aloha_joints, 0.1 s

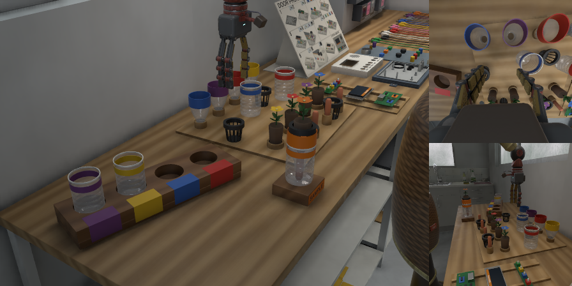R joints -13 32 26 76 1 46 -6, 674 156 162, 0 1 -100, 31 -95 -1, 82. Torso joints 295. Base. Camera -303 927 614, 72 -51 -47, -59 -81 -3
[-0.231, 0.551, 0.462, 1.323, 0.018, 0.799, -0.100, 0.62, 0.295, 0.000, 0.000, 0.000]

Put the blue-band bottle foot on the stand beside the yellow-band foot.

[-0.153, 0.577, 0.452, 1.296, 0.005, 0.812, -0.204, 0.62, 0.295, 0.000, 0.000, 0.000]
